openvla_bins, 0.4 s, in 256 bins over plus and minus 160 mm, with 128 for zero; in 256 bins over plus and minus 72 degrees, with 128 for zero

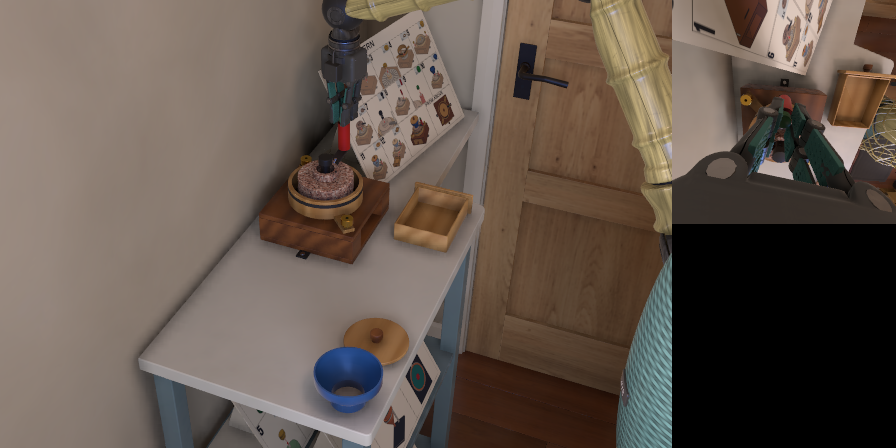R 16 -232 1863, 0 80 60, 82 34 -46, 13. Camera 1158, 0 -80 -60

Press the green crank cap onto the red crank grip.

128 131 131 128 128 128 0
